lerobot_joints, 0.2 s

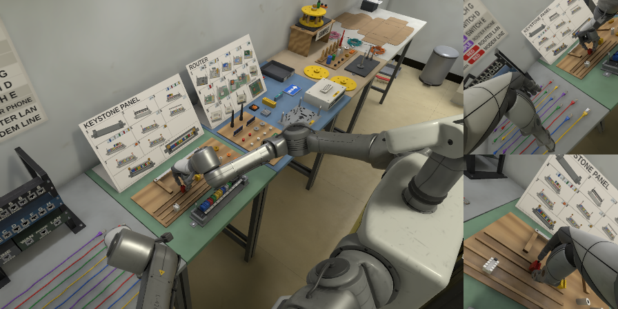R joints 64 17 -71 80 29 -76 78, 725 59 48, 0 0 -100, 100 1 0, 13, tips 15 29 135, 16 71 136, 7 47 80, -11 44 71. L joints 49 97 -62 130 59 -44 51, 562 397 191, -1 0 -100, -98 20 0, 104, tips 9 10 133, 25 -112 135, 6 -113 135, -11 -113 131. Torso joints 765. Base. Camera 122 562 995, 43 -57 -71, -77 -64 5
{"right_j1.pos": 64.1, "right_j2.pos": 17.0, "right_j3.pos": -71.3, "right_j4.pos": 79.8, "right_j5.pos": 29.3, "right_j6.pos": -75.9, "right_j7.pos": 78.3, "right_grip.pos": 13, "right_thumb_x.pos": 15.0, "right_thumb_y.pos": 29.2, "right_thumb_z.pos": 134.6, "right_index_x.pos": 16.5, "right_index_y.pos": 70.8, "right_index_z.pos": 135.8, "right_middle_x.pos": 6.6, "right_middle_y.pos": 46.8, "right_middle_z.pos": 79.9, "right_ring_x.pos": -10.7, "right_ring_y.pos": 43.6, "right_ring_z.pos": 70.9, "left_j1.pos": 49.2, "left_j2.pos": 96.8, "left_j3.pos": -62.1, "left_j4.pos": 129.7, "left_j5.pos": 59.3, "left_j6.pos": -44.3, "left_j7.pos": 50.8, "left_grip.pos": 100, "left_thumb_x.pos": 8.8, "left_thumb_y.pos": 10.0, "left_thumb_z.pos": 133.1, "left_index_x.pos": 24.9, "left_index_y.pos": -112.4, "left_index_z.pos": 134.9, "left_middle_x.pos": 6.5, "left_middle_y.pos": -112.6, "left_middle_z.pos": 135.3, "left_ring_x.pos": -11.4, "left_ring_y.pos": -113.2, "left_ring_z.pos": 131.3, "t1.pos": 764.8, "forward.pos": 0.0, "left.pos": 0.0, "turn_left.pos": 0.0}

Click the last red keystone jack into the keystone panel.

{"right_j1.pos": 63.4, "right_j2.pos": 16.5, "right_j3.pos": -71.8, "right_j4.pos": 78.5, "right_j5.pos": 28.4, "right_j6.pos": -74.7, "right_j7.pos": 78.4, "right_grip.pos": 7, "right_thumb_x.pos": 16.0, "right_thumb_y.pos": 34.2, "right_thumb_z.pos": 134.6, "right_index_x.pos": 16.5, "right_index_y.pos": 64.8, "right_index_z.pos": 135.8, "right_middle_x.pos": 6.6, "right_middle_y.pos": 46.7, "right_middle_z.pos": 79.6, "right_ring_x.pos": -10.7, "right_ring_y.pos": 43.5, "right_ring_z.pos": 70.3, "left_j1.pos": 49.1, "left_j2.pos": 96.8, "left_j3.pos": -62.1, "left_j4.pos": 129.7, "left_j5.pos": 59.3, "left_j6.pos": -44.2, "left_j7.pos": 50.8, "left_grip.pos": 100, "left_thumb_x.pos": 8.8, "left_thumb_y.pos": 9.9, "left_thumb_z.pos": 133.1, "left_index_x.pos": 24.9, "left_index_y.pos": -112.5, "left_index_z.pos": 134.8, "left_middle_x.pos": 6.5, "left_middle_y.pos": -112.6, "left_middle_z.pos": 135.3, "left_ring_x.pos": -11.4, "left_ring_y.pos": -113.2, "left_ring_z.pos": 131.3, "t1.pos": 764.9, "forward.pos": 0.1, "left.pos": 0.0, "turn_left.pos": 0.0}
